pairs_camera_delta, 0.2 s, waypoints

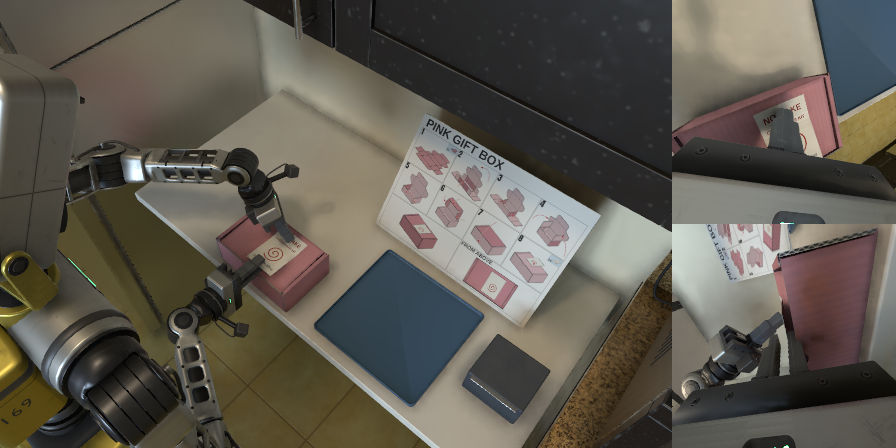R -167 86 1195, 63 -55 55, -7 66 75, 12. L -107 26 1238, 40 67 62, 25 58 -78, 0. Base. Camera 1904, 0 -60 -80

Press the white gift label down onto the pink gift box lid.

R: position x=+0 y=-1 z=-3 rotation rx=-0.1 ry=-0.1 rz=+0.0 | L: position x=+0 y=+2 z=+4 rotation rx=+0.0 ry=-0.3 rz=+0.1 grip=+2 | base forward=+0 left=+0 turn_left=+0.0
